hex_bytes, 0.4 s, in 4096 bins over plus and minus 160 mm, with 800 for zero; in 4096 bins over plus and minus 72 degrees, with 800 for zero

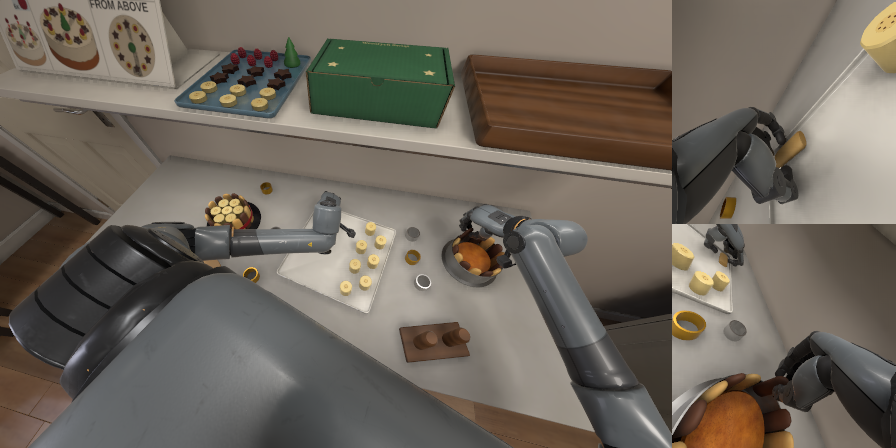R 396 561 356, 12 96 24, -46 -16 87, 8, tips 17 33 123, 25 59 124, 6 57 125, -13 40 63. L -34 649 486, -30 92 24, -31 14 -94, 18, tips 17 -22 107, 26 -70 109, 6 -44 75, -13 -40 66. Base. Head 30 56. Camera 660, 0 83 56, 100 0 0

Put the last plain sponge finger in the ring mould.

8687F79228688017E8FFF8008008008008008008008008008008008007CC91F8007C680081BCEA800800800800800800800800800800800800800800800800800
